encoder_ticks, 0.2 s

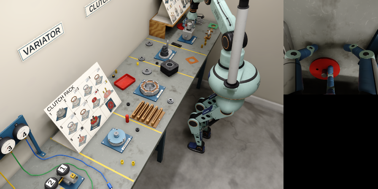R joints 50 58 60 8 57 -124, 398 -504 19, 0 1 -100, 34 94 1, 79, tips 0 -47 147, 40 23 147, -44 24 146. Torso joints 268. Base. Camera -121 1419 1111, 33 -63 -71, -88 -47 0
2617,2706,2734,2139,2697,638,79,0,-47,147,40,23,147,-44,24,146,268,0,0,2048

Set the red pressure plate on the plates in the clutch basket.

2624,2695,2763,2136,2683,630,79,0,-47,147,40,23,147,-43,24,147,268,0,0,2048
